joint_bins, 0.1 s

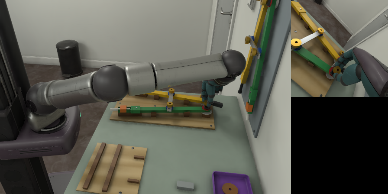R joints 38 64 69 48 -21 86 -80, 652 -39 70, 0 0 -100, 7 100 0, 16, tips 15 31 125, 24 63 126, 7 61 126, -10 43 56, -22 42 50. Torso joints 491. Base. Camera 334 -785 593, 9 83 -54, 99 -12 -1

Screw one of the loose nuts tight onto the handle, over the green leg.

128 128 128 127 128 128 128 1 129 128 127 128 128 128 128 128 128 128 128 128 128 128 128 128 128 128 128
